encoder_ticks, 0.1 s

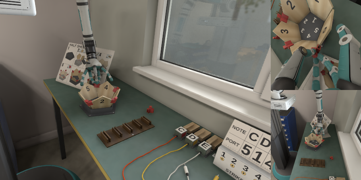R joints -25 75 94 -45 38 -5, 464 65 101, -7 -52 -85, 29 80 -52, 5, tips 0 -13 146, 89 -29 145, 5 8 144, -5 8 144, -89 -29 145. Torso joints 986. Base. Camera 50 -834 486, 58 71 -40, 79 -60 7
1767,2905,3117,1531,2486,1996,5,0,-13,146,89,-29,145,5,8,144,-5,8,144,-89,-29,145,986,0,0,2048

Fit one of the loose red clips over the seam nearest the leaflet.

1773,2917,3116,1513,2466,2012,11,0,16,125,89,-29,145,-8,-11,128,7,-9,129,-89,-29,145,985,0,0,2048
